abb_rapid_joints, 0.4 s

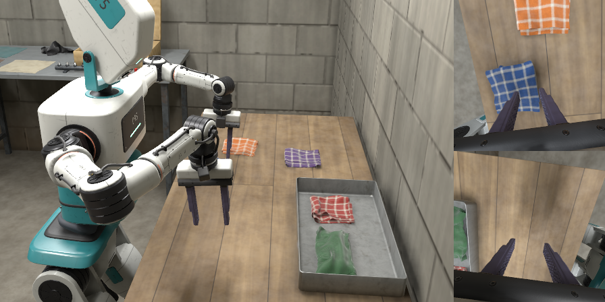R joints 104 55 -90 123 102 -86 -23, 384 -178 162, 7 14 -99, -100 -2 -7, 66. L joints 108 91 -111 120 90 -90 -58, 322 423 63, -5 0 -100, 100 4 -5, 46. Torso joints 334. Base. Camera 571 -1337 876, -12 91 -41, 99 13 0
T_ROB_R: MoveAbsJ [103.7,55.2,-89.6,122.8,102.4,-86.5,-23.5], vmax, fine, tool0;
T_ROB_R: g_MoveTo 66.0;
T_ROB_L: MoveAbsJ [108.3,91.3,-111.3,120.3,89.6,-89.9,-58.4], vmax, fine, tool0;
T_ROB_L: g_MoveTo 45.8;
Set_torso [334.0];
Set_base [0.0,0.0,0.0];

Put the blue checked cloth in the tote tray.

T_ROB_L: MoveAbsJ [107.8,91.6,-111.5,119.9,89.4,-89.7,-59.0], vmax, fine, tool0;
Set_base [-0.1,0.0,0.0];
